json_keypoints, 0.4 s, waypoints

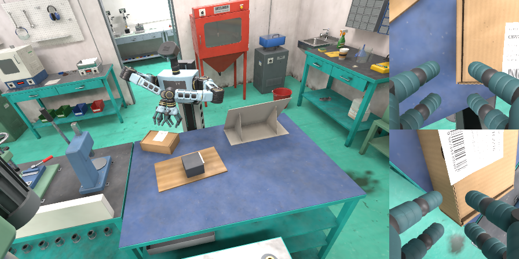R 394 -42 116, 60 -12 -79, 78 -14 61, 21, tips 18 -19 131, 19 18 131, -19 18 131, -19 -18 131. L 463 132 175, 16 1 -99, 2 -100 -1, 26, tips 18 21 131, 19 -21 131, -19 -21 131, -19 22 131. Base. Camera 1442 748 936, -73 -35 -58, -34 93 -13
{"right": {"points": [322.1, -28.1, 211.0, 377.9, -39.3, 103.4, 409.8, -44.9, 128.3], "thumb": [18.5, -18.6, 131.2], "index": [18.6, 18.4, 131.1], "middle": [-18.6, 18.4, 131.2], "ring": [-18.6, -18.5, 130.9]}, "left": {"points": [443.3, 130.7, 293.8, 463.3, 109.0, 175.2, 462.3, 154.8, 175.5], "thumb": [18.4, 20.7, 131.0], "index": [18.6, -21.3, 131.2], "middle": [-18.6, -21.3, 130.8], "ring": [-18.6, 21.5, 131.1]}, "base": [0.0, 0.0, 0.000]}

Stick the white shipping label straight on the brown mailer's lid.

{"right": {"points": [352.5, 1.7, 175.6, 404.5, 4.9, 65.6, 438.1, 7.0, 89.2], "thumb": [18.5, -19.0, 131.2], "index": [18.6, 18.7, 131.1], "middle": [-18.6, 18.1, 131.2], "ring": [-18.6, -19.0, 130.9]}, "left": {"points": [522.7, 88.3, 234.0, 544.0, 74.0, 115.8, 543.4, 104.6, 115.9], "thumb": [18.4, 15.8, 129.9], "index": [18.6, -13.8, 129.2], "middle": [-18.6, -15.4, 129.5], "ring": [-18.6, 15.1, 129.4]}, "base": [0.1, -0.1, 0.000]}
